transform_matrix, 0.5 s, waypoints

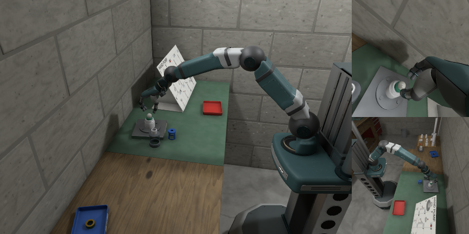R 707 -258 889, 3 -2 -100, 92 -39 4, 38, tips 15 20 124, 21 74 125, 4 73 125. Base. Camera 566 937 1572, 1 -85 -52, -100 -1 0
matrix: 0.389 0.921 0.034 0.707 0.921 -0.389 -0.016 -0.258 -0.002 0.037 -0.999 0.889; gripper: 0.038; thumb: 0.015 0.020 0.124; index: 0.021 0.074 0.125; middle: 0.004 0.073 0.125
base: 0.000 0.000 0.000

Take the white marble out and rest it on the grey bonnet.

matrix: 0.389 0.921 0.033 0.708 0.921 -0.389 -0.016 -0.258 -0.002 0.037 -0.999 0.859; gripper: 0.009; thumb: 0.016 0.042 0.120; index: 0.021 0.057 0.123; middle: 0.004 0.062 0.123
